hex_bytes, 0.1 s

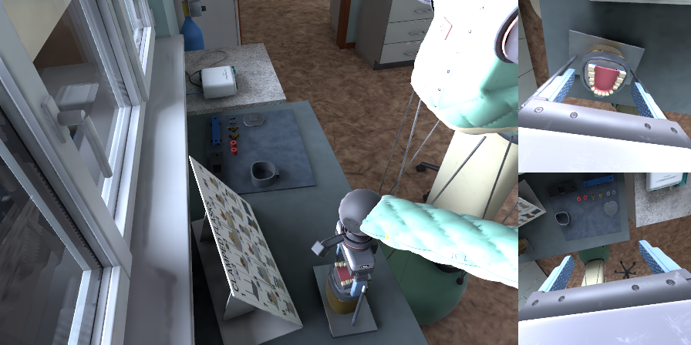R -36 272 1173, 0 100 0, -16 0 99, 110. L 173 741 439, 0 100 0, -13 0 99, 96. Camera 882, -3 69 72, 100 4 0

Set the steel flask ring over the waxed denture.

7FB8017FD8008008000008687FC7CB80080080020D
